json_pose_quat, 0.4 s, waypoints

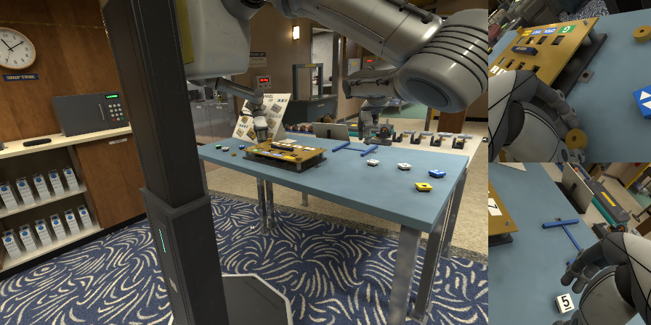R 471 -301 973, 0 0 -100, 86 51 0, 43, tips 14 21 134, 26 81 135, 7 81 135, -11 44 71. L 513 256 868, 0 0 -100, 50 87 0, 22, tips 15 -32 134, 26 -70 135, 7 -69 136, -11 -44 71. Base. Camera -352 -622 1196, 61 72 -33, 74 -66 -9
{"right": {"position": [0.471, -0.301, 0.973], "rotation": [0.002, 0.497, 0.868, 0.000], "gripper": 0.043, "thumb": [0.014, 0.021, 0.134], "index": [0.026, 0.081, 0.135], "middle": [0.007, 0.081, 0.135], "ring": [-0.011, 0.044, 0.071]}, "left": {"position": [0.513, 0.256, 0.868], "rotation": [0.000, 0.256, 0.967, -0.002], "gripper": 0.022, "thumb": [0.015, -0.032, 0.134], "index": [0.026, -0.070, 0.135], "middle": [0.007, -0.069, 0.136], "ring": [-0.011, -0.044, 0.071]}, "base": [0.000, 0.000, 0.000]}

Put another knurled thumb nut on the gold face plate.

{"right": {"position": [0.471, -0.302, 0.973], "thumb": [0.013, 0.021, 0.134]}, "left": {"position": [0.513, 0.257, 0.867], "rotation": [0.002, 0.256, 0.967, -0.001], "gripper": 0.003, "thumb": [0.016, -0.045, 0.131], "index": [0.025, -0.064, 0.134], "middle": [0.007, -0.062, 0.134], "ring": [-0.011, -0.044, 0.069]}, "base": [0.000, 0.000, -0.001]}
